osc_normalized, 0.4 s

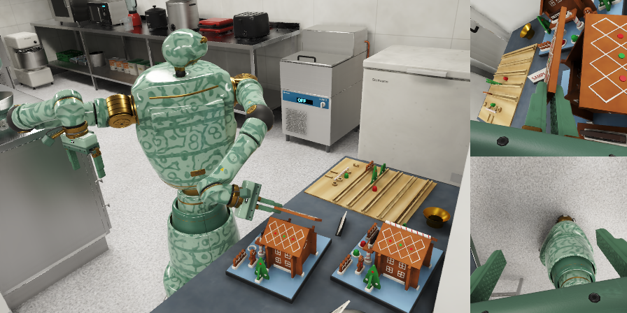R 360 -361 322, 0 0 -100, -76 -65 0, 110. L 592 162 176, 20 88 -43, 39 -47 -79, 7. Base. Camera 1494 -182 871, -86 22 -47, 29 95 -9

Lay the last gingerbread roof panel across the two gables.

[0.000, 0.000, 0.000, 0.000, 0.000, 0.000, -1.00, -0.010, -0.008, -0.048, 0.000, 0.000, 0.000, 0.91, 0.000, 0.000, 0.000]
